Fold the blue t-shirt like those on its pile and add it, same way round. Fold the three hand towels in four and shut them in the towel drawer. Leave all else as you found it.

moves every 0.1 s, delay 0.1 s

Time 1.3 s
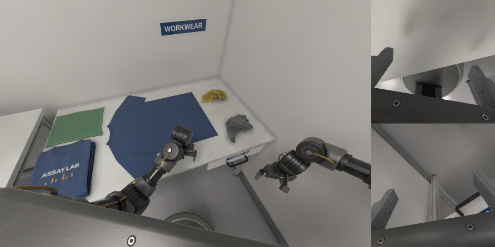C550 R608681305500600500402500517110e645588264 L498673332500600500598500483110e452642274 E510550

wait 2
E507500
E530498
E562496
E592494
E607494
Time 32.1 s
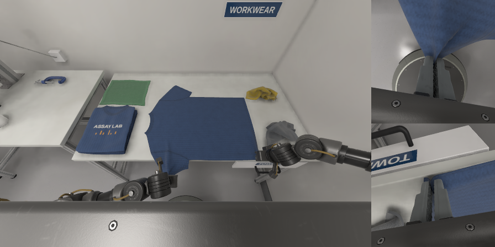C555 R601681318500595531400500500006e650583268 L479680290500595531600500500003e404638254 E500555

R500487502496500500500 L500470506510500500500
R500488504495500500500 L500470507510500500500
R500488504496500500500 L500471510510500500500
R500488506496500500500 L500472513510500500500
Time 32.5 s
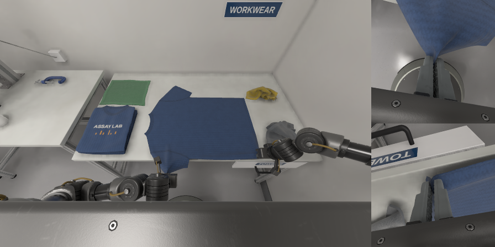C555 R601676319500597526400500500006e649582270 L479669292500590543600500500003e403635264 E500555

R500489507496500500500 L500473516508500500500
R500489508495501500500 L501473518507500500500
R500490509495500500500 L500474521505500501500
R500490510495500500500 L500475524505499501500
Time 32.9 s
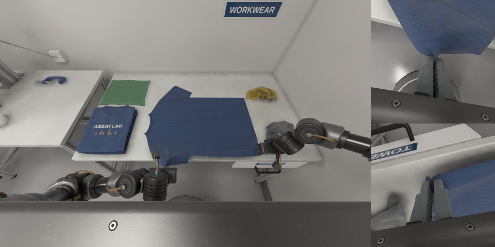C555 R601672322500598521400500500005e648580274 L479659298501585552600499500003e404633271 E500555

R501491511495500500500 L500477526504500500500
R500491512496500499500 L501478528504500500500e504494516
R500492513496500499500 L501480531504500500500e503494516
R500492514496500499500 L501481533
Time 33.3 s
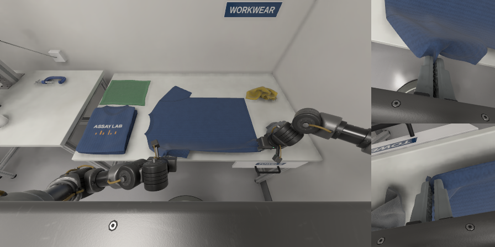C555 R601669326500599515400500500005e646579280 L479651308500583556600500500003e406632275 E500555

R500493515495500500500 L500483534
R501493515495500500500 L500484535499500500500
R500495515495500500500 L500486536
R500496516496500500500e490493518 L501488538498500500500
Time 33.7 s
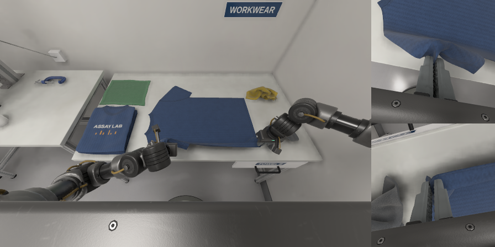C555 R601666331500600509400500500005e643578285 L480644321500583556600500500003e409631279 E500555

R500497517496500500500e490489520 L500491539498500500500
R501496517496500500500e489487521 L501493540497500500500
R501497517496500500500e487490521 L501495540497500500500
R501498517496500500500e487492519 L501496541497500500500
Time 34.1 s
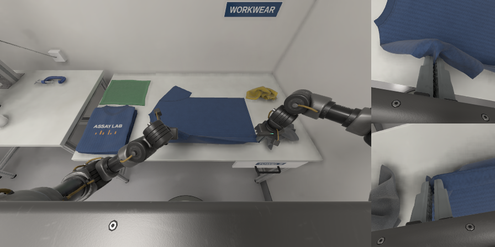C555 R601664338500600503400500500005e638574294 L480641338500585553600500500003e418632281 E500555

R500500518496500500500e485496519 L500499541497500500500
R500501517496500500500e484494520 L500501541497500500500
R500501518496500500500e483493520 L501503541496500501500
R500502518496500499500e482494519 L501505541496500501500
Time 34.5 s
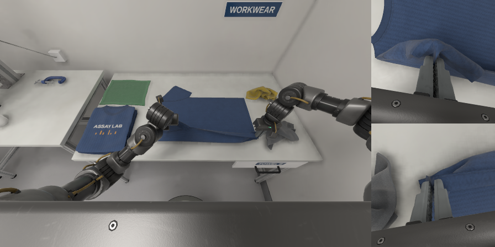C555 R601665345500600497400500500005e632571301 L480641353500588548600500500003e429632284 E500555

R501503517496500499500 L501507540496500500500
R500504516496500500500 L501510539496500500500
R501505516495500500500 L501511538496500500500
R500506516496500500500e476500520 L500513537496500500500
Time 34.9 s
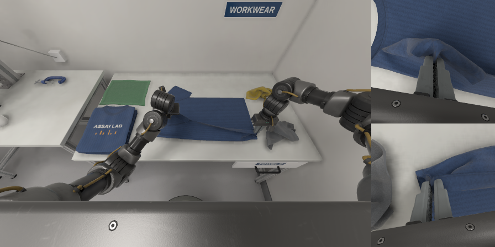C555 R602666351500600491400500500005e625572308 L480644368500591543600500500003e440630289 E500555

R500506515496500500500e475498520 L500515535495500500500
R500506514496500499500e474496518 L500516533496500500500
R500503509e482497513 L501511521
R500501504
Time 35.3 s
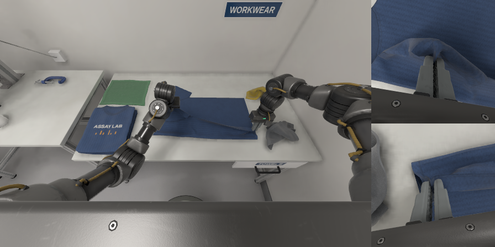C555 R602669356500599486400500500005e616571315 L481650379501593537600500500003e448625294 E500555

L500500501
L500498499500500500500
hold
hold
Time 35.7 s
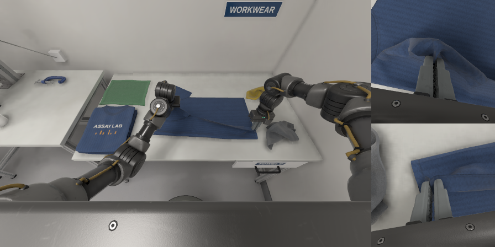C555 R602668357501599486400501500005e616570315 L481650380501593537600500499003e448625294 E500555

hold
hold
L499499500
hold
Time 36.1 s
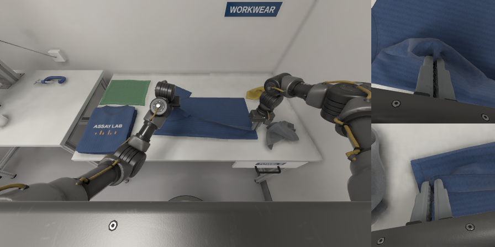C555 R602668357501599486400501500005e616570315 L481650380500593537600500500003e448625294 E500555

L499500501
R500500500500500501500
hold
hold
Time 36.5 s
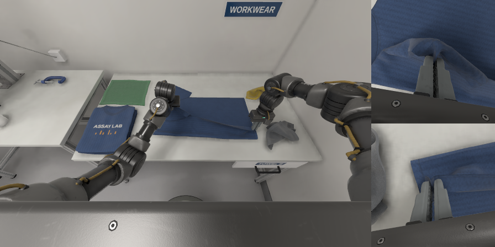C555 R602668357500599486400500500005e616570315 L480650380501593537600500500003e448625294 E500555

hold
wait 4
R500500499 L500500499
R500500498 L500500498 B502500500
R500500496 L500500496 B503500500
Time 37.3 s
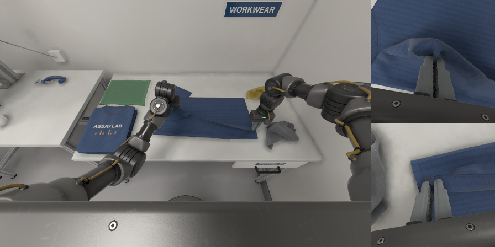C555 R602668357500599486400500500005e616570315 L480650380501593537600500500003e448625294 E500555

R500500495 L500500495 B505500500
R500501494 L500500494 B506500500
R500500493 L500500493 B507500500
R500500491 L499500491 B508500500
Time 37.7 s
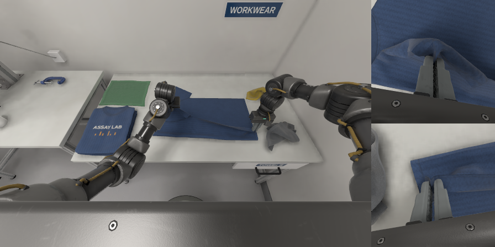C555 R602668354500599486400500500005e618570313 L481650378501593537600500500003e447626293 E500555

R500499489 L499500489 B509500501
R500500488 L500500488 B510500501
R500500488 L500500488 B511500500
R500500486 L500500486 B513500500
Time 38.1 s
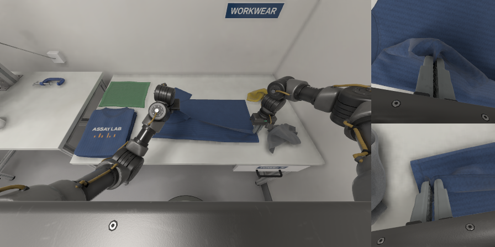C555 R602668351500599486400500500005e621570311 L481650374501593538600500500003e446627291 E500555

R500500485 L500500485 B514500500
R500500484 L500500484 B515500500
R500500483 L499500484 B515500500
R500500482 L500500483 B515500500
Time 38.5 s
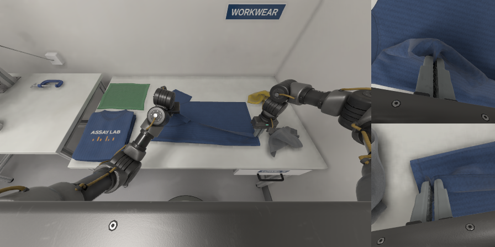C555 R602668345500599487400500500005e625570307 L480650368500593538600500500003e443630288 E500555

R500500481 L500500482 B516500500
R500499481 L500500481 B517500500
R500499481 L500500480 B518500500
R500500481 L500500481 B518500500
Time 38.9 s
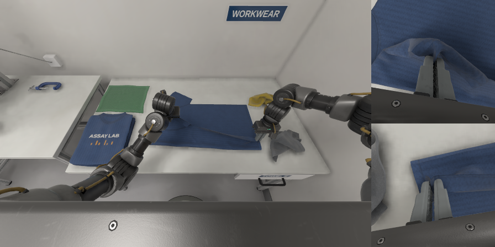C555 R602668337500599487400500500005e631570303 L481650361500593538600500500003e439632284 E500555

R500500480 L499500480 B518500501
R499500480e510497490 L499500480 B518500501
R500500480 L500500479 B518500500
R500500480 L500500480 B518500500
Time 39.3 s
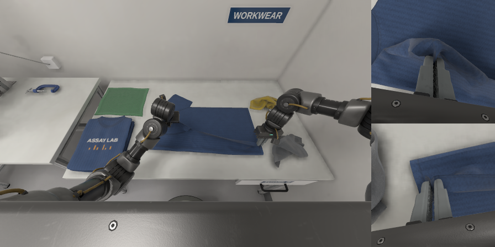C555 R602668331500599487400500500005e634571299 L480650354500593538600500499003e436634281 E500555

R500500480 L500501481 B517500500
R500500480 L500500481 B517500500
R500499481 L500500481 B517500500
R500499481 L500499481 B517500500
